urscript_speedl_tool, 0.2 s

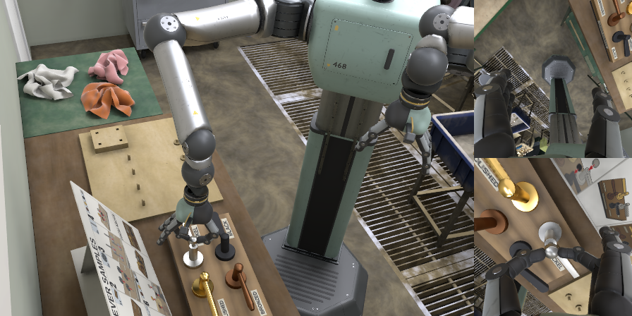R -49 1044 803, -5 99 -10, -98 -3 17, 17, tips 0 -20 129, 23 80 145, 0 14 130, -23 89 140. L 401 733 829, 0 100 0, -95 0 31, 126, tips 0 76 145, 23 -74 147, 0 -74 147, -23 -74 147. Base. Camera 1160, 4 68 73, 100 -6 0

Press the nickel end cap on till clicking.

speedl(in_tool([0.003, 0.003, -0.032, 0.00, 0.00, 0.00]), a=5) # right
rq_move(252) # right
set_thumb([0.000, 0.000, 0.000]) # right
set_index([0.000, 0.000, 0.000]) # right
set_middle([0.000, 0.000, 0.000]) # right
set_ring([0.000, 0.000, 0.000]) # right
speedl(in_tool([0.000, 0.000, 0.000, 0.00, 0.00, 0.00]), a=5) # left
rq_move(0) # left
set_thumb([0.000, 0.000, 0.000]) # left
set_index([0.000, 0.000, 0.000]) # left
set_middle([0.000, 0.000, 0.000]) # left
set_ring([0.000, 0.000, 0.000]) # left
set_base([0.000, 0.000, 0.00])
